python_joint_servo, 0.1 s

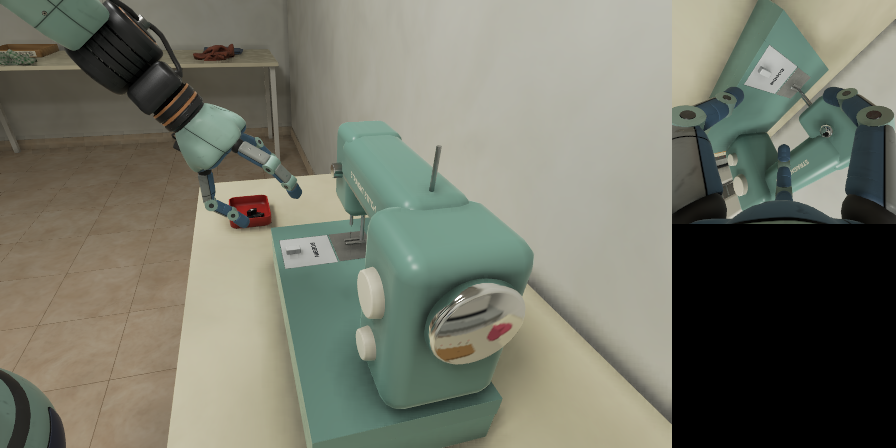R joints -42 -11 136 -70 35 89, 358 169 191, 63 -4 -77, 77 11 62, 98, tips 0 -58 146, 49 28 147, -49 28 147. Torso joints 157. Base. Camera 293 -342 447, 27 81 -52, 95 -30 2
arm.servo_j([-0.728, -0.190, 2.381, -1.218, 0.619, 1.562])
arm.gripper.move(0.098)
arm.move_thumb(0.000, -0.058, 0.146)
arm.move_index(0.049, 0.028, 0.147)
arm.move_middle(-0.049, 0.028, 0.147)
torso.move(0.157)
base.move(0.000, 0.000, 0.000)

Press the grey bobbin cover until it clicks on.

arm.servo_j([-0.745, -0.204, 2.393, -1.242, 0.635, 1.582])
arm.gripper.move(0.100)
arm.move_index(0.050, 0.029, 0.147)
arm.move_middle(-0.050, 0.029, 0.147)
